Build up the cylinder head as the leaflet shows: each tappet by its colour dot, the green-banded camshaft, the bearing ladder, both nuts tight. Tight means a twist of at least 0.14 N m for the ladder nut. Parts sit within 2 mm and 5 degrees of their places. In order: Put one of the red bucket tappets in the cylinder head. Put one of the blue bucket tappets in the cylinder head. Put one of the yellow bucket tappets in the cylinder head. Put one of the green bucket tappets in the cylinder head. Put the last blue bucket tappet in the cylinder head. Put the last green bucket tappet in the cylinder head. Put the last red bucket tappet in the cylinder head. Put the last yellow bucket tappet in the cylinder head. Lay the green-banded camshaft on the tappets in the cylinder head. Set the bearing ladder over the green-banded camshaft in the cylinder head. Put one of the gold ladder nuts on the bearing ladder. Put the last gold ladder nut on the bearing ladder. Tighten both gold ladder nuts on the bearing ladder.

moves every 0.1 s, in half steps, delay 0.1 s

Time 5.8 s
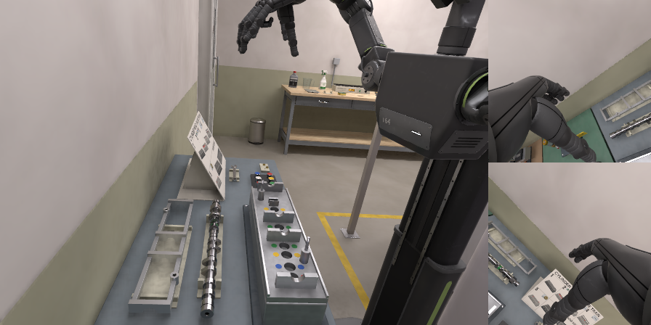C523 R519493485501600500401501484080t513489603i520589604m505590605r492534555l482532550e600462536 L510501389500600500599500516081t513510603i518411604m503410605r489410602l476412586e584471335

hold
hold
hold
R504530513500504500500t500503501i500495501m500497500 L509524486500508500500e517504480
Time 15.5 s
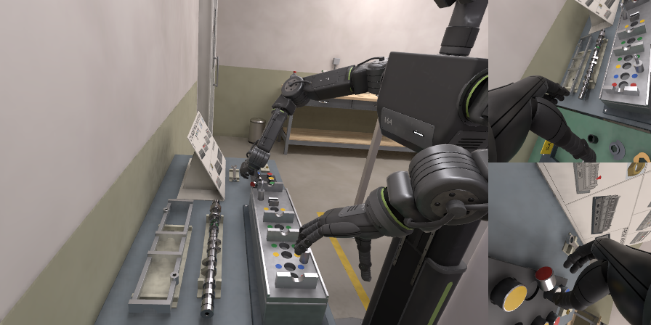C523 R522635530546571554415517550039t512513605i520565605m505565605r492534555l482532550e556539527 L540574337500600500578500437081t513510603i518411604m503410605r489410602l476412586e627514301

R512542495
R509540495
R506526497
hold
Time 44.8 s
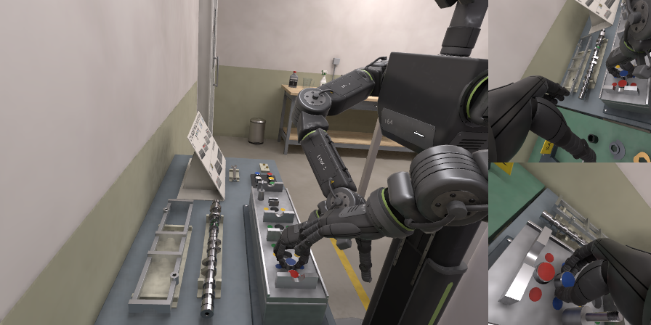C523 R537620383500600500402500518022t513521605i520555605m505557606r492535550l482534545e550538444 L540574337500600500578500437081t513510603i518411604m503410605r489410602l476412586e627514301

Rt500499500m500501500
Rt500498500i500502500m500502500
Rt500498500i500503500m500502500
Rt500495500i500506500m500505500r500500501l500500501
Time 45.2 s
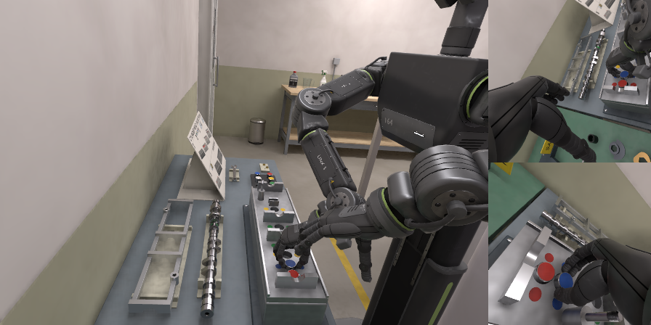C523 R537620383500600500402500518026t513519605i520556605m505558606r492535550l482534545e550538444 L540574337500600500578500437081t513510603i518411604m503410605r489410602l476412586e627514301

Rt500497499m500504499r500499502
Rm500502499r500498503
Rt500500499r500498503l500500501
R501494501t500501500l500500501
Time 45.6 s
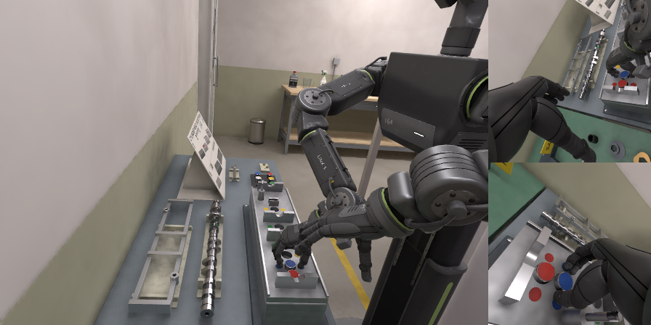C523 R537620383500600500402500518033t513516604i520562605m505562605r492533552l482534546e550538444 L540574337500600500578500437081t513510603i518411604m503410605r489410602l476412586e627514301

R501468501r500501503l500499503e493468495
R500438503e486438491
R498408504l501499503e482404489
R499394511e480392502
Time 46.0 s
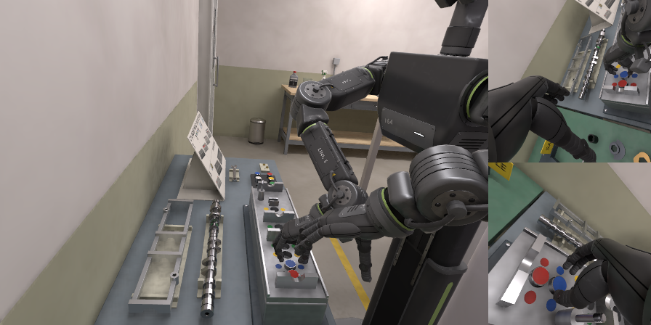C523 R537614383500600500402500518032t513517604i520562605m505562605r492534555l482533549e549534444 L540574337500600500578500437081t513510603i518411604m503410605r489410602l476412586e626514301

R498404542500498500500e472400528
R498426581500496500500e463414561 Le499502499
R496456620500494500500e458438593
R496478644501492499500e460448607
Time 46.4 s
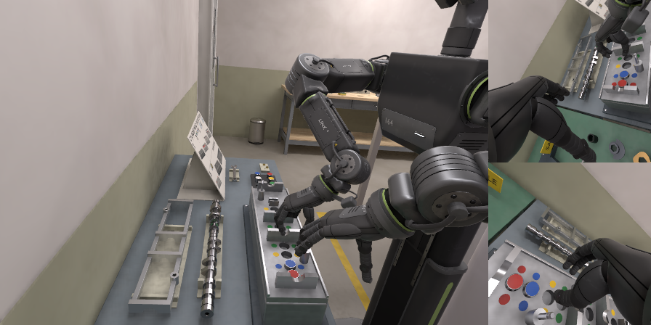C523 R536599391499600499401500516032t513517604i520562605m505562605r492534555l483533550e544517448 L540574337500600500578500437081t513510603i518411604m503410605r489410602l476412586e627514301

R496494658501492499500e466456615
R497498660501490499500e475456618
R497500660501490499500e483462624
R497498660501492499500e493468631
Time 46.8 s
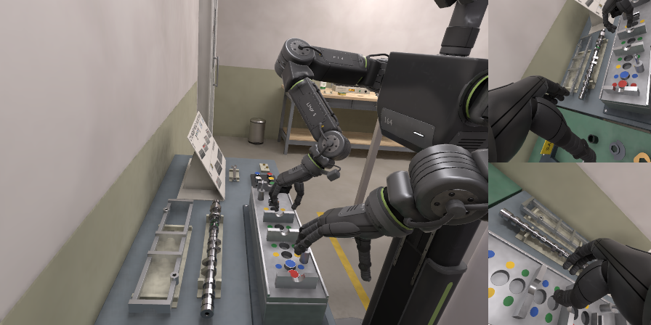C523 R535597417499600499401500511032t513517604i520562605m505562605r492534555l483533550e538508467 L540574337500600500578500437081t513510603i518411604m503410605r489410602l476412586e627514301

R497500660501492499500e502478644
R498500661501492499500e514484655
R498500661501492499500e531492667
R498500658501492499500e555512694
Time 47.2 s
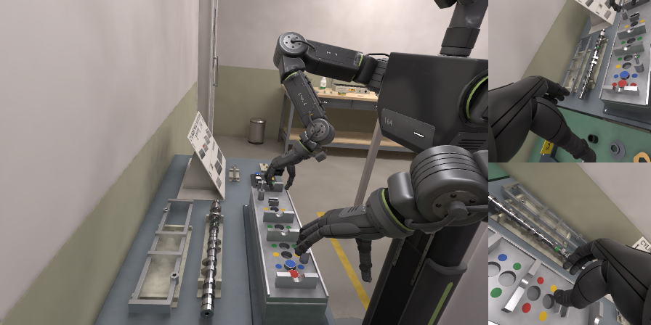C523 R535597443500600499400500506032t513517604i520562605m505562605r492534555l483533550e538503492 L540574337500600500578500437081t513510603i518411604m503410605r489410602l476412586e627515301

R498502658501492499500e589536714
R499504656500492500500e629554721
R497516654501492501500e660564708
R496530653e679572670 Le497498500
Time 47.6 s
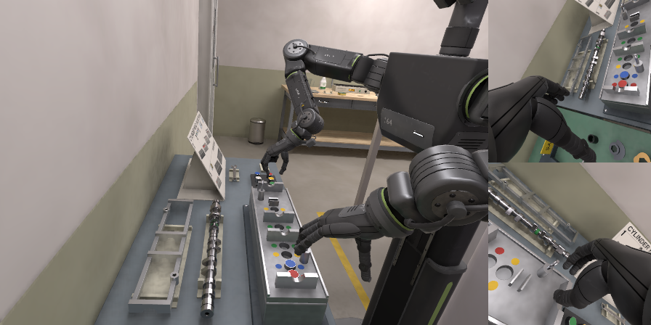C523 R534598470501600499400501500032t513517604i520562605m505562605r492534555l483533550e551507527 L540574337500600500578500437081t513510603i518411604m503410605r489410602l476412586e627515301

R493552647501508501500e659570618
R492574637501522501500e620560572
R490592626501530501500e572550534
R488604614501534501500e536546513
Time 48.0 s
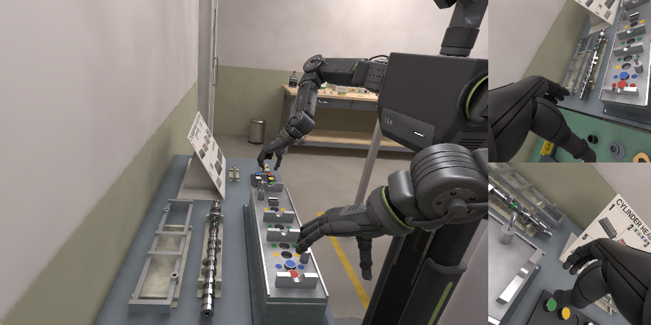C523 R533607494500600499400501506032t513517604i520562605m505562605r492534555l483533550e578519550 L540574337500600500578500437081t513510603i518411604m503410605r489410602l476412586e627515301

R489610607500534500500e510542499
R491608600500532500500
R493590582499528501500
R496568561500522503500
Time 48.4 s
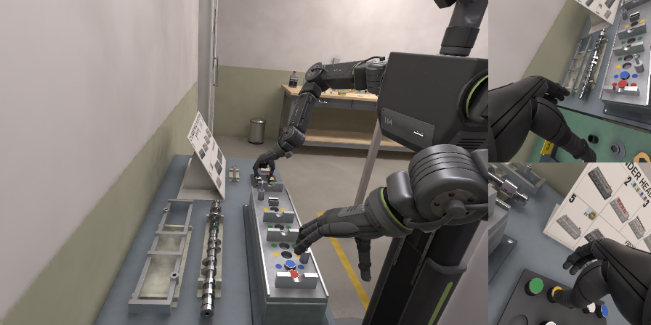C523 R531626513501600500403501524032t513517604i520562605m505562605r492534555l483533550e583526551 L540574337500600500578500437081t513510603i518411604m503410605r489410602l476412586e626514301

R497538532
R499516514
hold
hold
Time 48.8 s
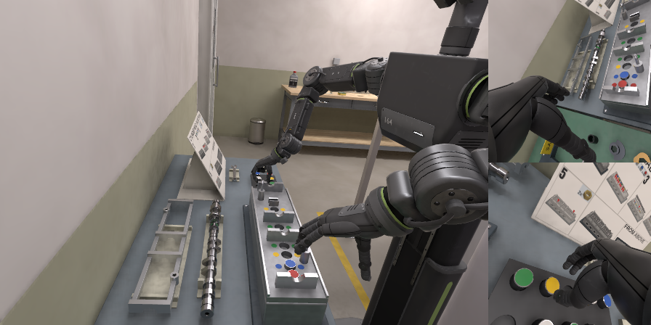C523 R531632519500600499405500531032t513517604i520562605m505562605r492534555l483533550e581530550 L540574337500600500578500437081t513510603i518411604m503410605r489410602l476412586e626514301

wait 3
R501500499
R502500496
hold
hold
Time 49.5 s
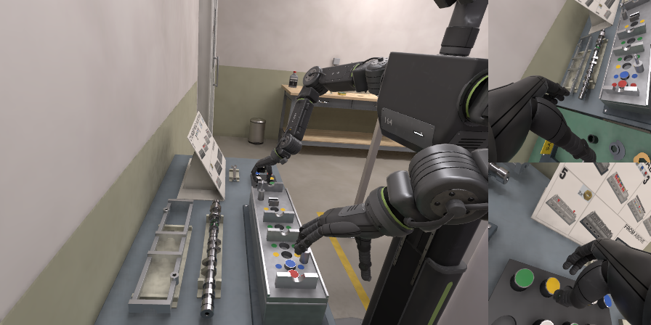C523 R530633518500600500405500531032t513517604i520562605m505562605r492534555l483533550e580530550 L540574337500600500578500437081t513510603i518411604m503410605r489410602l476412586e626514301

hold
hold
R503522500501500499500
R503544500
R501554499
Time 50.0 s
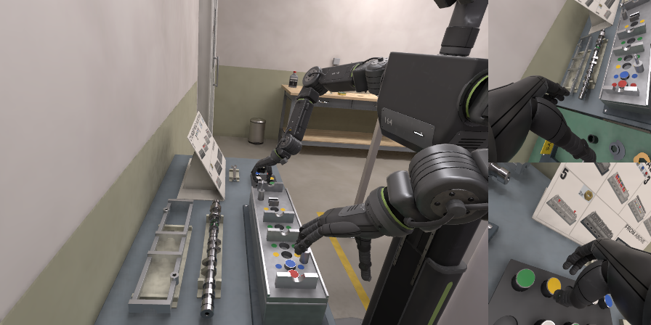C523 R531633518500600500405500531032t513517604i520562605m505562605r492534555l483533550e580531549 L540574337500600500578500437081t513510603i518411604m503410605r489410602l476412586e626514301

R500548500
R501532499
hold
hold
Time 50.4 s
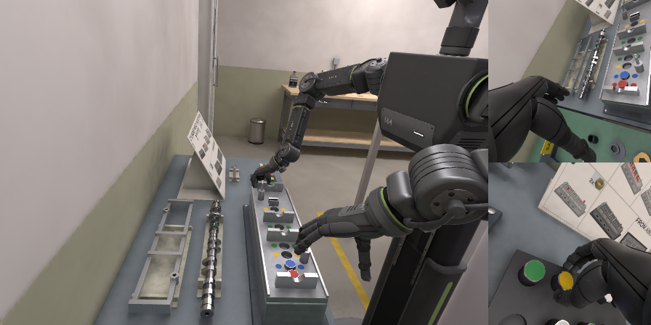C523 R530642518500600500405500531032t513517604i520562605m505562605r492534555l483533550e576536546 L540574337500600500578500437081t513510603i518411604m503410605r489410602l476412586e626514301

hold
R501498501
hold
Rt500505500i500495500m500495500
hold
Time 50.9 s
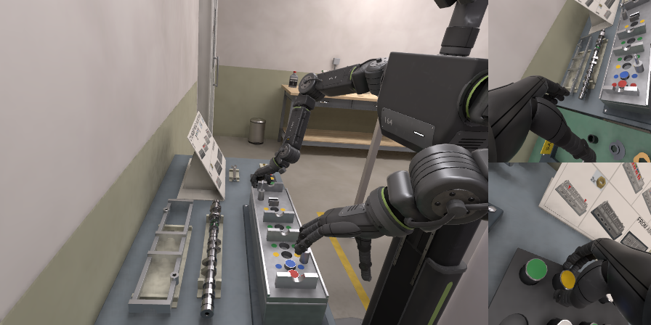C523 R531642518500600500405500531032t513517604i520562605m505562605r492534555l483533550e576536546 L540574337500600500578500437081t513510603i518411604m503410605r489410602l476412586e626514301

Rt500505500i500495500m500495500
Rt500504500i500495500m500495500
Rt500499500i500495500m501500500
Rt500501500i500499500m500499500
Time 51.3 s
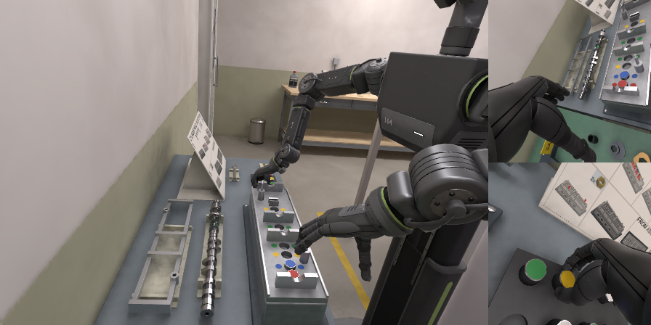C523 R530642518500600500405500531024t513521605i520557606m505558606r492534555l483533550e576536546 L540574337500600500578500437081t513510603i518411604m503410605r489410602l476412586e626514301

Rt500507498i499498499m500497498r500500499l500500499
Ri499499499m500497499r500500497l500500498
R503488500
R503470500i500498499l500500498
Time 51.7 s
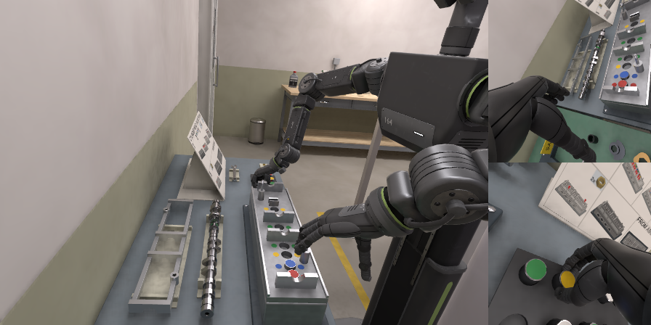C523 R530642518500600500405500531022t513521604i520556605m505557605r492534554l482533549e576536546 L540574337500600500578500437081t513510603i518411604m503410605r489410602l476412586e626514301

R503438497500498500500t500505499m500496499r499500498l500500498
R502406490500496500500i500497500
R504380475500486500500
R507368451500474500500t500506499r500501499
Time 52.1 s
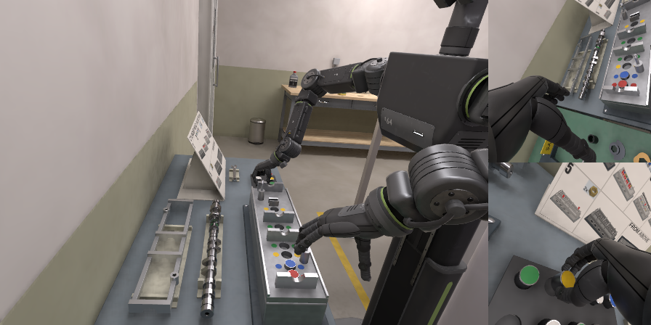C523 R531634517500600500405500531022t513521604i520556605m506557605r492534552l482533547e580531549 L540574337500600500578500437081t513510603i518411604m503410605r489410602l476412586e627514301

R510364428500462500500i499497499l500501499
R510366413500456500500t501507499r500501499
R509380397499458499500l500501499
R508402379499464496500r500500499e472488493
